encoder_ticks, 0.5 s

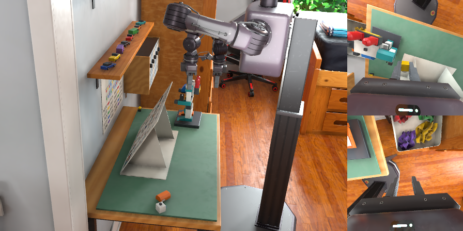R joints 93 80 -125 125 -62 -18 -59, 304 -320 139, 0 0 -100, 18 -98 0, 36. L joints 106 22 -111 119 -70 6 29, 361 49 256, 0 1 -100, -40 92 1, 20. Torso joints 761. Base. Camera -100 1713 954, 27 -85 -45, -94 -32 4
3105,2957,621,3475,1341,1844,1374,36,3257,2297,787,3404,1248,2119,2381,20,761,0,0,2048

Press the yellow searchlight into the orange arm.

3104,2956,621,3475,1342,1844,1376,36,3263,1993,782,3063,1280,2244,2273,14,761,0,0,2048
